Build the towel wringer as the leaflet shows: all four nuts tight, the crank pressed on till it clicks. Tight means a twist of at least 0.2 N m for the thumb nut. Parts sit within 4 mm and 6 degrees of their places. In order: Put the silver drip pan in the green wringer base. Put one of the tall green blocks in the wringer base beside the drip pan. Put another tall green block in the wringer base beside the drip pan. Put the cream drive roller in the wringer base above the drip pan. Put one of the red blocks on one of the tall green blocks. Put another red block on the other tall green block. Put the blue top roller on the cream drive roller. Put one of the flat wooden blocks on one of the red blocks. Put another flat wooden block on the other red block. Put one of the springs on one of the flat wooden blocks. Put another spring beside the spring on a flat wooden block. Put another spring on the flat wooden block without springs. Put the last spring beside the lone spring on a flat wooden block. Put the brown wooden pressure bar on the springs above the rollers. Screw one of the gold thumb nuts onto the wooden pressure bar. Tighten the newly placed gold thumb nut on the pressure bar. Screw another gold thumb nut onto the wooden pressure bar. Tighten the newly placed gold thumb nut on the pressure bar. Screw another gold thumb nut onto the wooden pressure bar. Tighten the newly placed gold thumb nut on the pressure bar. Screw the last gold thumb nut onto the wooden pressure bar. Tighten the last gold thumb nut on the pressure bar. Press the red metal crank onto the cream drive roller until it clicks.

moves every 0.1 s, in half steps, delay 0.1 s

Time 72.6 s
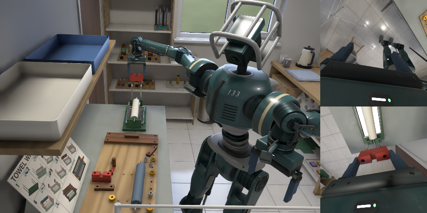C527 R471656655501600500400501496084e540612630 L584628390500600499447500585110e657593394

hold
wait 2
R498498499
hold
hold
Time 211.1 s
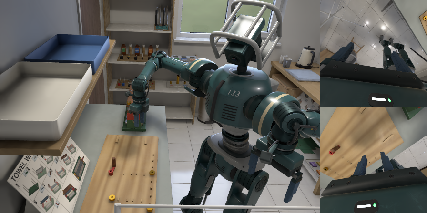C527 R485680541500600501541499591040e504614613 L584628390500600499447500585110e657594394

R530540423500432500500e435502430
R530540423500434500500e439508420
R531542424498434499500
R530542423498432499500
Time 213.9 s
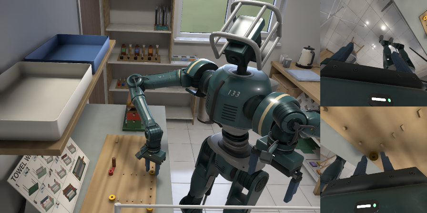C527 R503715494501600500414500551040e478630558 L584628390500600499447500585110e657594394

hold
R500500500500500500460
R500500500
hold
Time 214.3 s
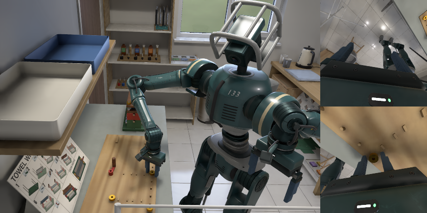C527 R503716494500600500414500551035e479631558 L584629390500600499447500585110e657594394

hold
hold
hold
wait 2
R500480500
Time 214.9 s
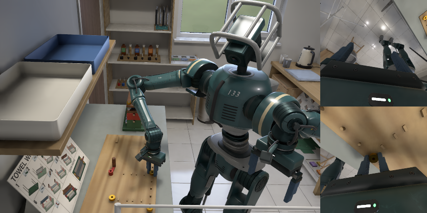C527 R503716494501600500414500551025e479631558 L584628390500600499447500585110e657594394

R499456502
R496428514500492500500
R493410532500480500500e497440542
R486410555500464500500
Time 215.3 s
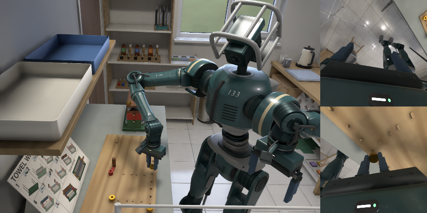C527 R503705496500600500412500547025e478626561 L584629390500600499447500585110e657594394

R482422575501452498500
R480436590502444496500
R478442595503440499500
R476448599503438499500
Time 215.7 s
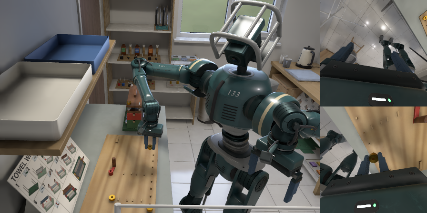C527 R499689512501600500401501514025e481615580 L584629390500600500447500585110e657594394

R475452601501436498500
R474454602501434498500
R474456602503434499500
R476458603503434499500
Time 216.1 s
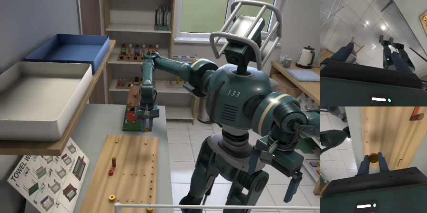C527 R494679533502600501406502467025e495612604 L584628390500600500447500585110e657594394

R476458603503434499500
R475460605500434500500
R474462607500434500500e599530553
R476464608502432501500
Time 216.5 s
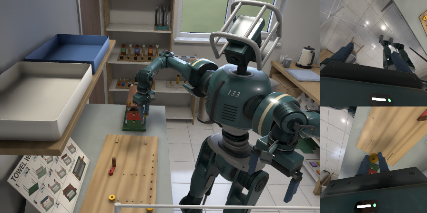C527 R489670555502600501431502427025e516615621 L584628390500600500447500585110e657594394

R475468609502432501500
R473476610502432501500
R474484609500432500500
R478492595500438500500
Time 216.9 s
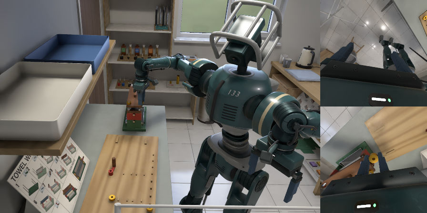C527 R484664577500600501475501403025e534621628 L584629390500600499447500585110e657594394

R483500578500452500500
R489504545500472500500
R495502517
hold
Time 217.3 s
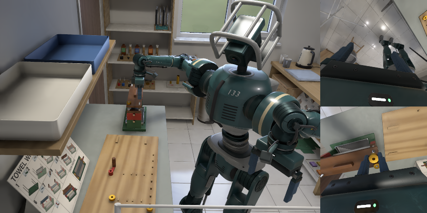C527 R481663590501600500504500400025e543622630 L584628390500600499447500585110e657594394

hold
R500512500502500501500
R502524501
R502524501
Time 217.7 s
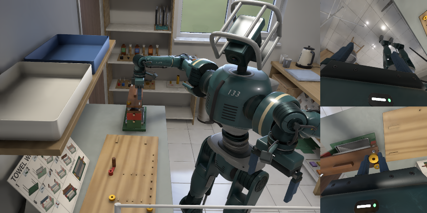C527 R481665591500600501504501400025e543622630 L584628390500600499447500585110e657594394

R500518500
R498514499
R500512500
R500512500
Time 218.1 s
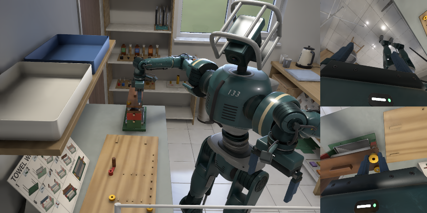C527 R481669591500600501504501400025e544622630 L584629390500600499447500585110e657594394

R500510500
R500506500
hold
hold
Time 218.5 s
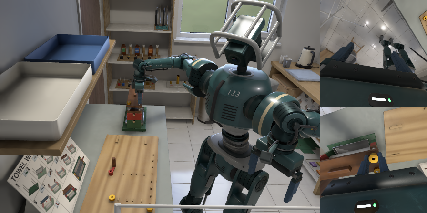C527 R481671591500600501504501400025e544621630 L584628390500600499447500585110e657594394

hold
R500504500
R500510500
R500512500
R500510500500508500500
R500506500500544500500
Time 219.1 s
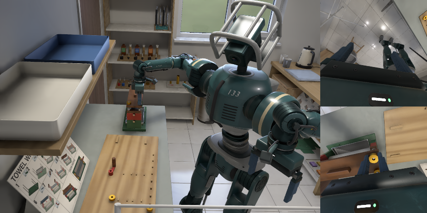C527 R481672591500600501504501400024e544621630 L584628390500600499447500585110e657594394

R500504500500582500500e500504500
R500504500500602500500
R499504502500608500500e502504501
R499504502500608500500
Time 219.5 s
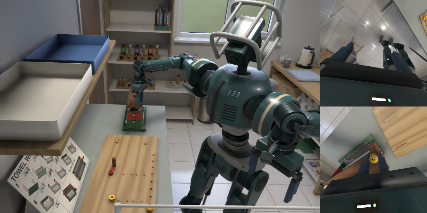C527 R481673590500600501456501410024e544621630 L584629390500600499447500585110e657594394

R501504503500608500500e501510498
R501504503499608502500
R501504503499608502500
R501504503500608500500e504504502
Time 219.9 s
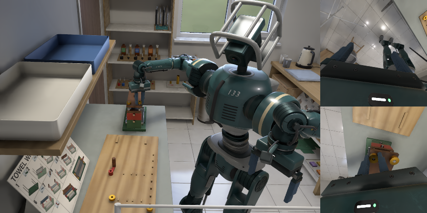C527 R481673590500600501406501467024e544622630 L584629390500600500447500585110e657594394

R501504503500608500500
R501504503500608500500e501512498
R503504503500608500500
R503504503500608500500
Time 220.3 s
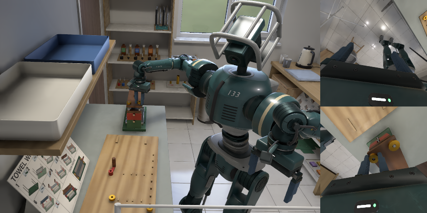C527 R480673590500600501409500543024e544623630 L584628390500600499447500585110e657594394

R503504503500608500500e501508498
R504504502500608500500
R504502502500608500500e503508499
R504502502500608500500
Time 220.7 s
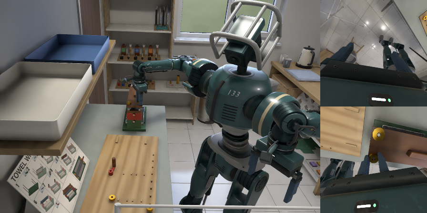C527 R480673590500600501465499594024e544624630 L584629390500600499447500585110e657594394

R504502502500608500500e503508499
R504502502500608500500
R504502500500608500500e501510498
R504502500500608500500
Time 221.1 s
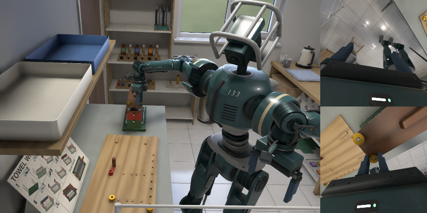C527 R480673591500600501541499591024e544625629 L584629390500600499447500585110e657594394

R504502500500608500500
R503502499500608500500e502504501
R503502499500608500500
R503502499499608502500e503514497
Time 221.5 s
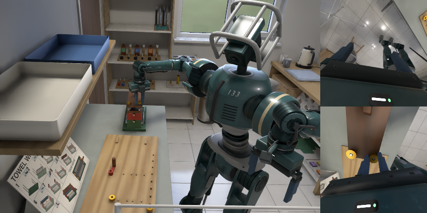C527 R480673591500600501594499535024e544626629 L584629390500600499447500585110e657594394

R503502499499606502500
R503502499499606502500e504506500
R503502499500600500500e499510497
R501502498500566500500
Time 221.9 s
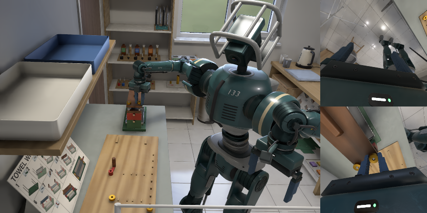C527 R481673591500600501592500460024e544627629 L584629390500600499447500585110e657594394

hold
hold
hold
R500502500500494500510
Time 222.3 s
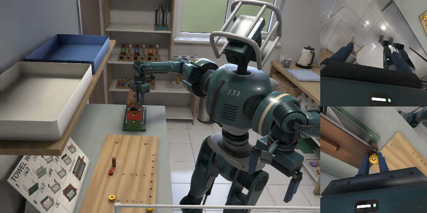C527 R481673591500600501576500435024e544628629 L584629390500600499447500585110e657594394

R500500500500480500508
R500500500500444500500
R500498500500408500500e503492503
R500500500500390500500e498500499
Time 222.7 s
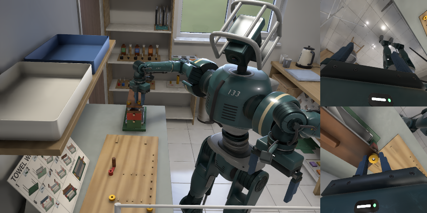C527 R481673591501600501587500451032e544628629 L584629390500600499447500585110e657594394

R498500499500388500500
R500500500500388500500e502494501
R500500500500388500500
R500500500500386500500e500496500
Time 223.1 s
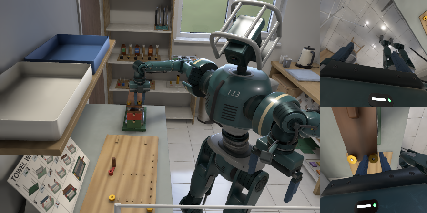C527 R481673591500600501596499529032e544627629 L584628390500600499447500585110e657594394

R500500500500386500500
R500500500500388500500e498498499
R500500500500388500500
R500500500500386500500e498498499
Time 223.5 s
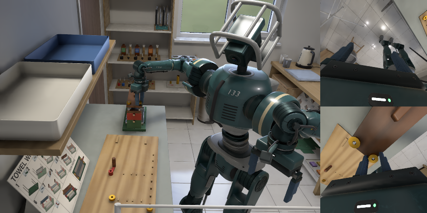C527 R481673591500600501543499590032e544625629 L584629390500600499447500585110e657594394

R500500500500386500500
R500500500500388500500e498498499
R500500500500388500500
R500500500500386500500e498498499
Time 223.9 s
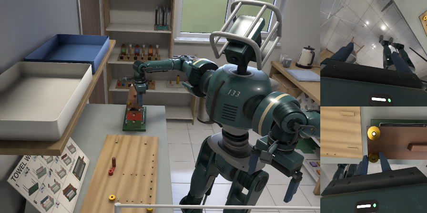C527 R481673590500600500463500593032e544624630 L584628390500600499447500585110e657594394

R500500500500386500500
R500500500500388500500e498496499
R502500501500388500500
R500500500500386500500e500498500
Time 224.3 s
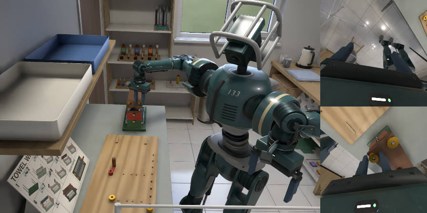C527 R481673590501600500406500535032e544623630 L584628390500600499447500585110e657594394

R500500500500386500500
R500500500500388500500e500498500
R500500500500388500500
R500500500500386500500e500498500
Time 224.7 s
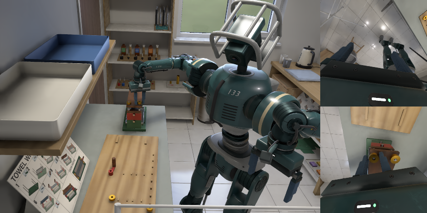C527 R481673591500600500411501455032e544622630 L584628390500600499447500585110e657594394

R500500500500388500500
R500500500500388500500e500500500
R500500500500394500468
R500500500500426500500
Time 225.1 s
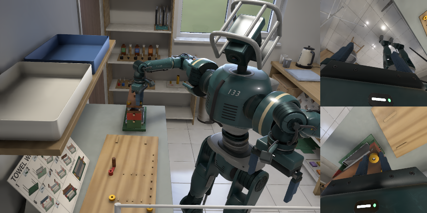C527 R481673591500600500472500404032e544621630 L584629390500600499447500585110e657594394

hold
R500498500502532501500e498506499
R500498500500586500500
R500498500500610500500e498504499
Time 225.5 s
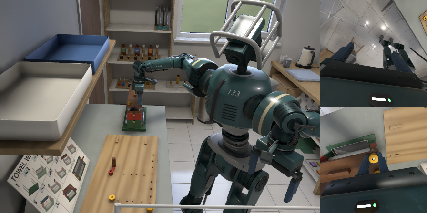C527 R481673590500600501495501400024e544621630 L584629390500600499447500585110e657594394

R499498502500614500500
R499498502500614500500e502504501
R499498502500614500500
R499498502500616500500e502506501
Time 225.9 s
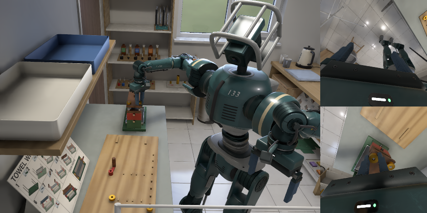C527 R481673590500600500424501435024e544622630 L584629390500600499447500585110e657594394

R499498502500616500500e499510497
R501498503500614500500
R501498503500614500500e502502501
R501498503500614500500
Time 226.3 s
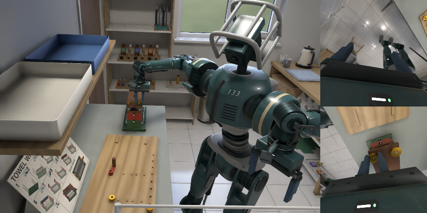C527 R480673590500600500401500513024e544623630 L584628390500600499447500585110e657594394

R501498503500614500500e501510498
R501498503500614500500
R502498501500616500500e500504500
R502498501500616500500
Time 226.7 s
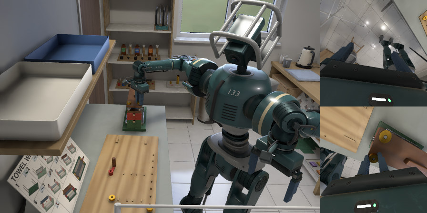C527 R480673590500600500443500582024e544624630 L584628390500600499447500585110e657594394

R502498501500614500500e501512498
R502498501500614500500
R502498501500614500500e499508497
R502498501500614500500
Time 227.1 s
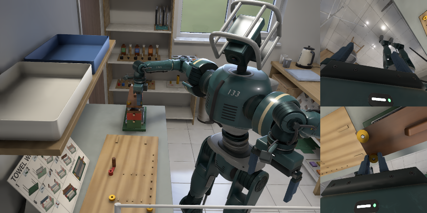C527 R480673590500600501524499597024e544625629 L584628390500600499447500585110e657594394

R502498501500614500500e500506500
R502498501500614500500
R503498499500614500500e500506500
R503498499500614500500e501510498
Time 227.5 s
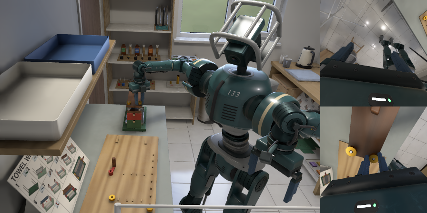C527 R480673591500600501588499548024e544626629 L584629390500600499447500585110e657594394

R501498498500616500500
R500498500500616500500e500504500
R500498500500606500500
R500496500500568500500e499510497
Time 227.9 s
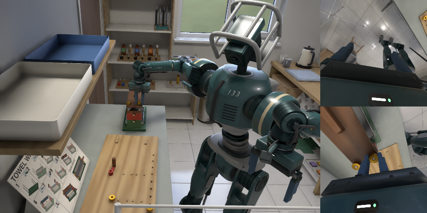C527 R481673591501600501594500466024e544627629 L584629390500600499447500585110e657594394

hold
hold
hold
hold
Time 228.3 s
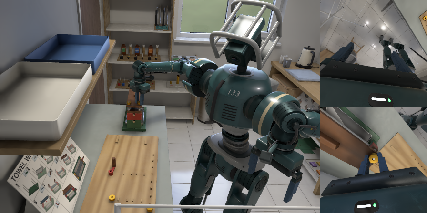C527 R481673591501600501580500440024e544628629 L584629390500600499447500585110e657594394

hold
hold
R498494499
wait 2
R498494499500494500510
R498494499500482500508
R502498501500444500500
